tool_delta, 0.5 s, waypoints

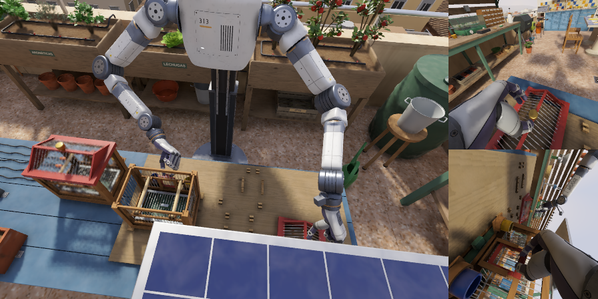R -200 772 436, -11 45 -89, 99 0 -13, 5, tips 16 32 125, 15 60 126, 7 45 63, -10 43 56, -22 42 51. L 333 775 179, -39 87 -31, -62 0 78, 43, tips 15 -18 125, 24 -76 125, 6 -76 126, -10 -40 66, -21 -40 59. Base. Camera 923, 2 81 59, 100 -3 0

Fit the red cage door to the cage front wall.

R508500503500500500513t500489500i499511500m500501501r500499502l501499501 L500500500500500500501t500500500l500500500 B500500500
